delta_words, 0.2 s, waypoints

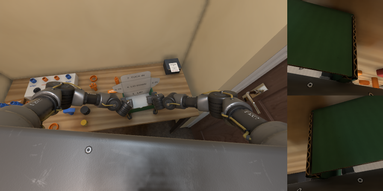R 62 804 424, -15 79 60, -98 -2 -22, 21. L -138 807 380, -12 81 57, -98 0 -22, 9. Base. Head 4 62. Camera 834, 0 88 47, 100 0 0

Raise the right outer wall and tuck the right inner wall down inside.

R right 5 down 19 away 3 tipright 1 close 1 L down 8 tipaway 2 close 9 B500500500 E500500
